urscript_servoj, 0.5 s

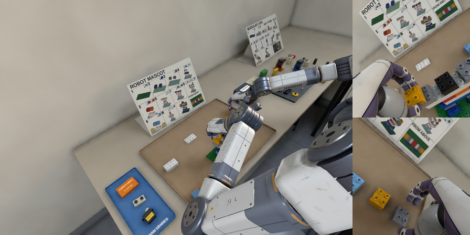R joints 29 49 -60 94 22 -46 54, 538 -272 54, 0 0 -100, 100 3 0, 48, tips 15 15 124, 24 78 125, 7 78 125, -10 40 66, -21 39 60. L joints 26 24 -64 121 -2 -95 69, 423 36 164, 3 -2 -100, -100 -3 -3, 26, tips 14 -26 124, 24 -66 125, 5 -66 125, -11 -42 56, -22 -42 51. Torso joints 805. Base. Camera 114 480 784, 58 -45 -68, -66 -74 -8
servoj([0.5078, 0.8612, -1.0484, 1.6325, 0.3760, -0.8090, 0.9425]) # right
rq_move(127) # right
set_thumb([0.015, 0.015, 0.124]) # right
set_index([0.024, 0.078, 0.125]) # right
set_middle([0.007, 0.078, 0.125]) # right
set_ring([-0.010, 0.040, 0.066]) # right
set_little([-0.021, 0.039, 0.060]) # right
servoj([0.4558, 0.4117, -1.1255, 2.1107, -0.0271, -1.6574, 1.2003]) # left
rq_move(187) # left
set_thumb([0.014, -0.026, 0.124]) # left
set_index([0.024, -0.066, 0.125]) # left
set_middle([0.005, -0.066, 0.125]) # left
set_ring([-0.011, -0.042, 0.056]) # left
set_little([-0.022, -0.042, 0.051]) # left
set_torso([0.805])
set_base([0.000, 0.000, 0.0000])

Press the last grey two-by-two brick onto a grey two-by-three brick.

servoj([0.4959, 0.8369, -1.0513, 1.5903, 0.3569, -0.7822, 0.9434]) # right
rq_move(144) # right
set_thumb([0.015, 0.021, 0.124]) # right
set_index([0.024, 0.072, 0.125]) # right
set_middle([0.007, 0.073, 0.125]) # right
set_little([-0.021, 0.039, 0.059]) # right
servoj([0.4478, 0.4132, -1.1299, 2.0995, -0.0318, -1.6438, 1.2025]) # left
rq_move(227) # left
set_thumb([0.017, -0.049, 0.117]) # left
set_index([0.022, -0.054, 0.122]) # left
set_middle([0.005, -0.056, 0.121]) # left
set_base([0.000, 0.000, 0.0001])
